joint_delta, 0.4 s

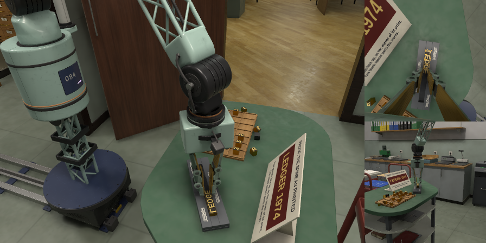R joints 22 63 80 0 37 -142, 883 -345 47, 0 0 -100, -87 -50 0, 19. Torso joints 249. Camera 1049 -858 647, -33 75 -57, 93 37 -6

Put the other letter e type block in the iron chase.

R500500500500499500511
